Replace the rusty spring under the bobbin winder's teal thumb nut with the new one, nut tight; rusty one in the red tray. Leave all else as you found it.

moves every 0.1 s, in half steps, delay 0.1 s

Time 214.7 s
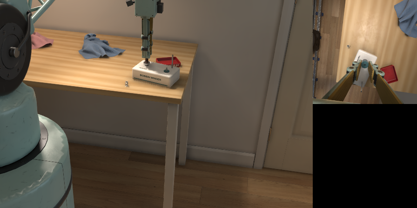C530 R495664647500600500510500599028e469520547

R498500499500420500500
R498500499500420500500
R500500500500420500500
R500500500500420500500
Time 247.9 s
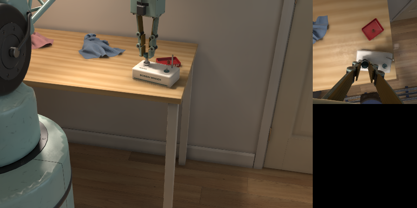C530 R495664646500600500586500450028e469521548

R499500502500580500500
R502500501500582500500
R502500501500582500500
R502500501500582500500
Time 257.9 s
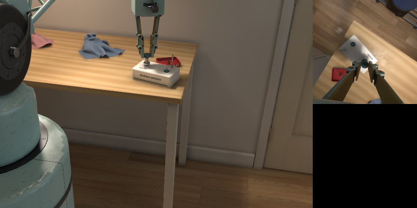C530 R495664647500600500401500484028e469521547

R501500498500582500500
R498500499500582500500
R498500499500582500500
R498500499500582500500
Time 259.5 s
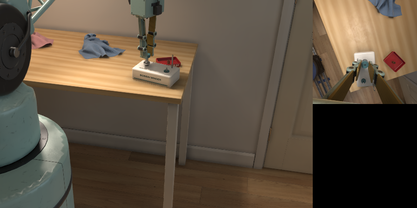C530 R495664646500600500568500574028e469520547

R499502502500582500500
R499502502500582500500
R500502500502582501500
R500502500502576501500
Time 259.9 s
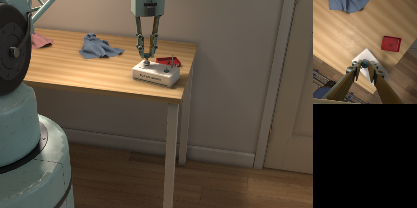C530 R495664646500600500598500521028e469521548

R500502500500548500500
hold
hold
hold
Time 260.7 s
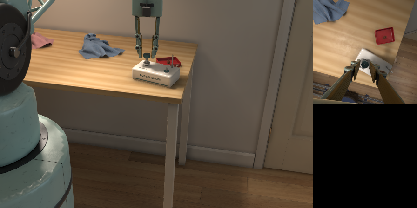C530 R495665646500600500600500497041e469521548

R500498500500436500500
R499498502500424500500
R500500500500418500500
R500500500500418500500
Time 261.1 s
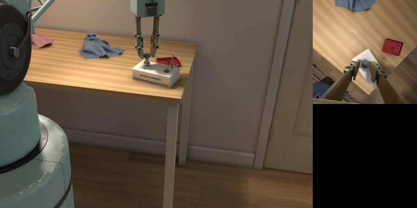C530 R494665647500600500589500546041e469521548

R500500500500418500500
R500498500500418500500
R500500500500418500500
R500500500500418500500
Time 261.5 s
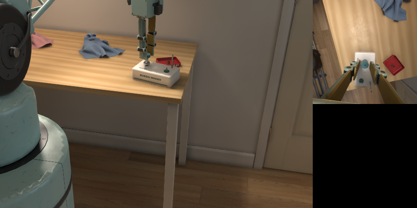C530 R495664646500600500546500589041e469520547

R500500500500418500500
R500500500500420500500
R500500500500418500500
R500500500500418500500
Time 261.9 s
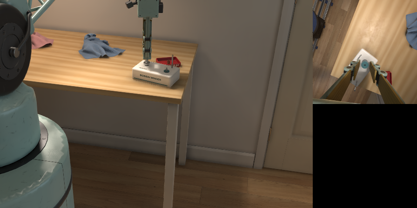C530 R495664646500600500486500599041e469520547

R500500500500418500500
R500500500500418500500
R500500500500418500500
R500500500498418499500
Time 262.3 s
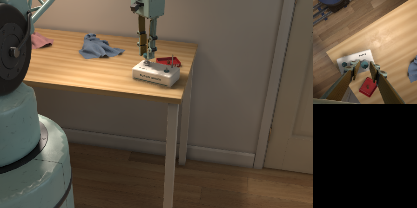C530 R495665647500600500431500572041e469520547

R500500500498418499500
R500502500500418500500
R500500500500420500500
R500500500500418500500
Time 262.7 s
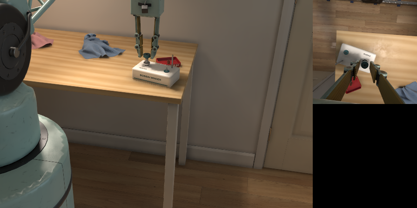C530 R495665646500600500402500518041e469521548

R500500500500418500500
R500500500500418500500
R500498500500420500500
R500500500500418500500
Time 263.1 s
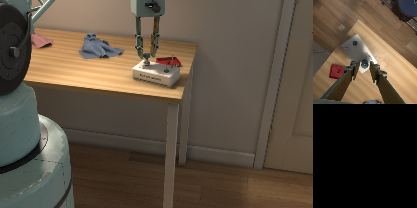C530 R495664646500600500409500458041e469521548

R500500500500418500500
R500500500500418500500
R500500500500418500500
R500500500500418500500
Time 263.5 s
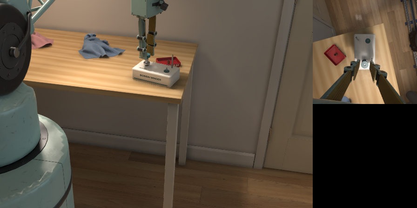C530 R495664646500600500450500413041e469521548

R500500500500418500500
R500500500500418500500
R500500500500420500500
R500500500500420500500
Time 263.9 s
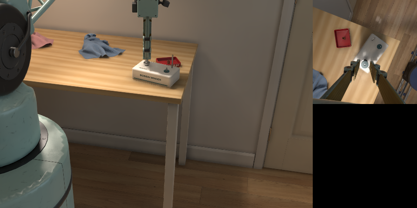C530 R495664646500600500510500401041e469521548

R500500500500418500500
R500500500500424500500
R500500500500452500500
hold
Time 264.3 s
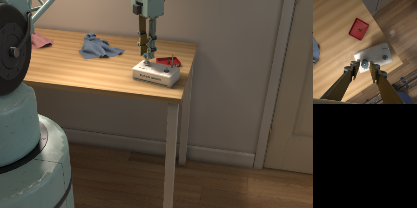C530 R495664646500600500562500422041e469521548

hold
hold
R500500500500504500477
R500500500500510500500
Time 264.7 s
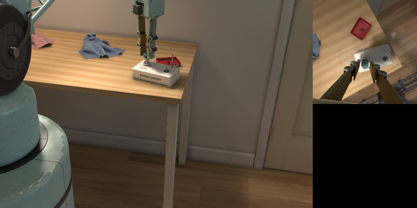C530 R495664646500600500564500423041e469520547

R500500500500528500500
R500502500500546500500
R500502500500564500500
R500502500500576500500
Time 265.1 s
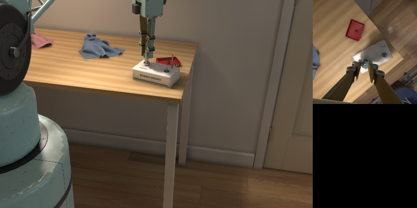C530 R495664646500600500543500410028e469521548

R500502500500582500500
R500502500500582500500
R500502500500582500500
R500502500500582500500
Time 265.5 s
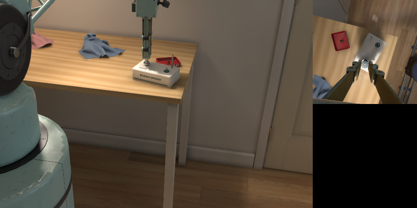C530 R495664647500600500483500401028e469521548

R500502500500582500500
R500502500500582500500
R500502500500582500500
R500502500500582500500
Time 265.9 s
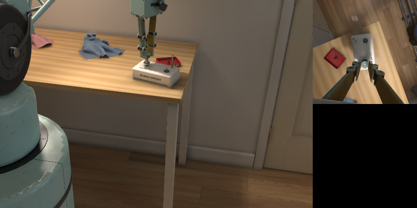C530 R495664647500600500429500430028e469521548

R500502500500582500500
R500502500500582500500
R500502500500582500500
R500502500500582500500
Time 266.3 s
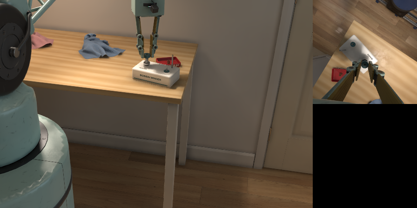C530 R495664647500600500401500484028e469521548

R500502500500582500500
R500502500500582500500
R498502499500582500500
R498502499500582500500
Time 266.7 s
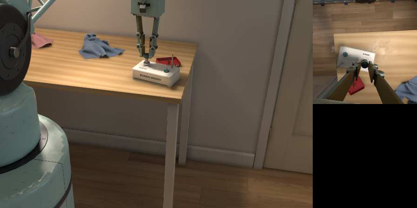C530 R495664647500600500410500544028e469521548

R498502499500582500500
R500502500500582500500
R500502500500582500500
R500502500500582500500
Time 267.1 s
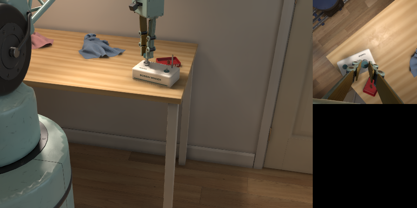C530 R495665647500600500453500588028e469521548

R498502499500582500500
R498502499500582500500
R498502499500582500500
R500502500500582500500
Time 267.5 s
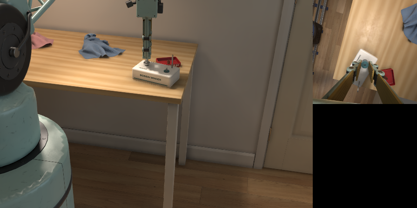C530 R495665647500600500513500599028e469521548

R500502500500582500500
R500502500500582500500
R500502500500582500500
R500502500500582500500
